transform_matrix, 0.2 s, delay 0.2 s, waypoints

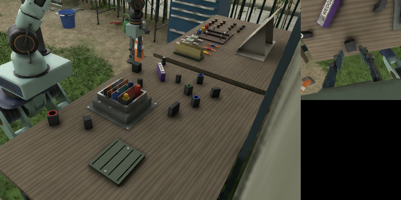R 300 433 91, 0 1 -100, 0 -100 -1, 54. Base. Camera 936 -522 660, -39 70 -60, 86 52 5
matrix: 1.000 -0.003 0.001 0.300 -0.003 -1.000 0.008 0.433 0.001 -0.008 -1.000 0.091; gripper: 0.054
base: 0.000 0.000 0.000

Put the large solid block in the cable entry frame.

matrix: 1.000 -0.003 0.000 0.299 -0.003 -1.000 0.007 0.432 0.000 -0.007 -1.000 0.067
